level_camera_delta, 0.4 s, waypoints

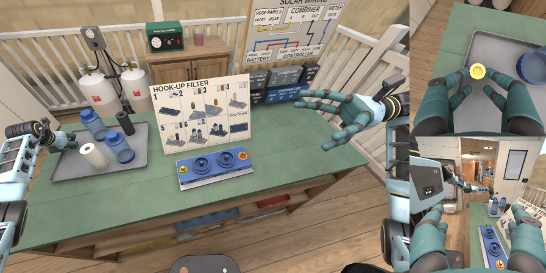R 252 251 268, -99 7 -12, -12 -6 99, 112, tips 19 -66 131, 19 66 131, -19 66 131, -19 -66 131. L -611 573 438, -21 87 45, 90 0 43, 22, tips 19 19 132, 19 -20 132, -19 -18 131, -19 18 131. Base. Camera 1486, 0 76 65, 100 0 0

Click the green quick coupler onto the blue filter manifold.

R500500501t500500500r500500500 L499491500500500500481t500479489i500532483m500530484r500470484 B500500500
